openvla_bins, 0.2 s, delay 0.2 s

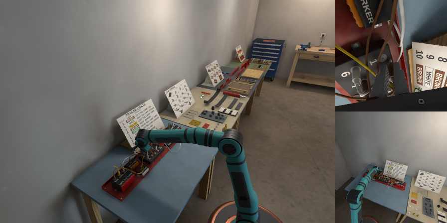R -186 296 1450, -11 59 80, -80 -53 28, 11. Base. Camera 1859, -1 -87 -49

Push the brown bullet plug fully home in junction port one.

123 129 125 141 144 107 0 128 128 128
